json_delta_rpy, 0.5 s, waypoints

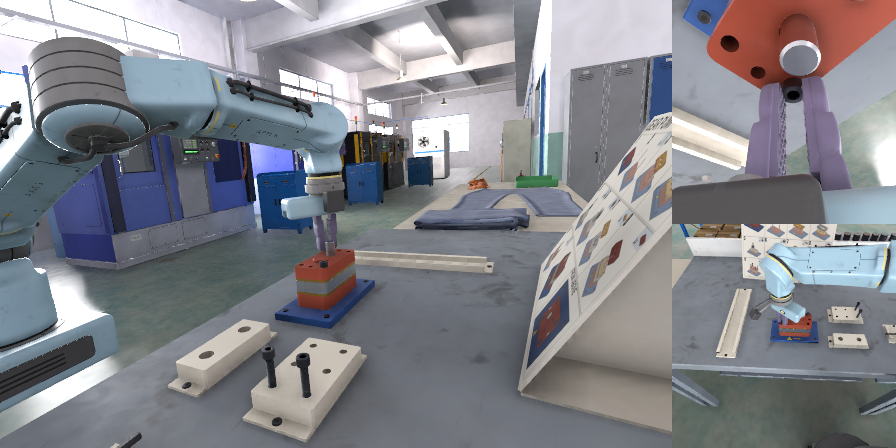R 372 -482 94, 0 0 -100, -80 60 0, 11. Camera -171 -785 237, 87 46 -18, 45 -89 -8

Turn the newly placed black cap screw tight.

{"arm": {"position": {"x": -2.9, "y": -2.7, "z": 0.0}, "rotation": {"roll": -0.1, "pitch": 0.0, "yaw": -28.0}, "grip": 0.00}}
